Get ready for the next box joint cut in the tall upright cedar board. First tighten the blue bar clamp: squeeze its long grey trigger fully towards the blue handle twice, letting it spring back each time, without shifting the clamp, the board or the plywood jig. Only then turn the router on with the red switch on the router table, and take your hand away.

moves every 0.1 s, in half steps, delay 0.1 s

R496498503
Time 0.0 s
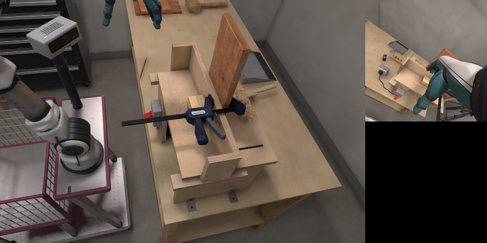C555 R475588386500600500597500523096t515488623i521606624m504606625r487607622e383604366

R504502489500500496500
R513508468498498487500
R522514448497498480500
R528518431496496473500
R533518422496496470500
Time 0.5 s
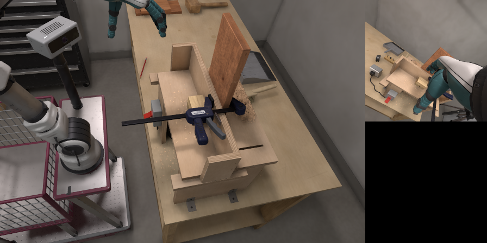C555 R480591378511599499597490524096t515488623i521606624m504606625r487607622e379605364

R532516420496496470500
R532516417495496468500
R528514415496496466500
R524510418496496466500
R523508419495496468500
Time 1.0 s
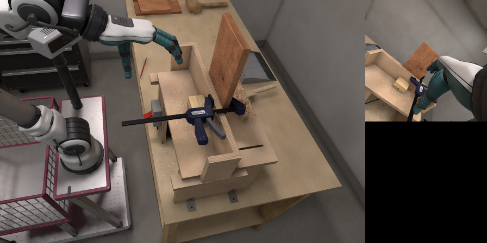C555 R490595355539592496589464529096t515488623i521606624m504606625r487607622e369610355

R521506420495498468500
R518504421496498466500
R512502432496496470500
R509502441496496475500
R503500465497498485500
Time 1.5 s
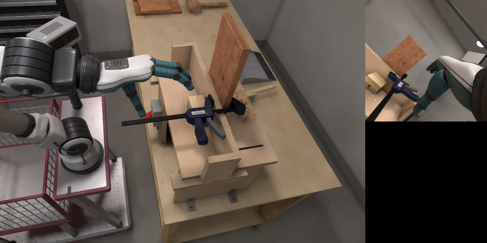C555 R497597333564577495574441534096t515488623i521606624m504606625r487607622e363618340

R498498487
hold
hold
hold
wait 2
R493494505
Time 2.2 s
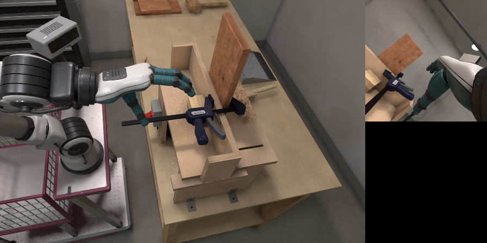C555 R498597330567574495571438535096t515488623i521606624m504606625r487607622e362620335

R493492505
hold
hold
R496500503501500498500
R503510499500498491500
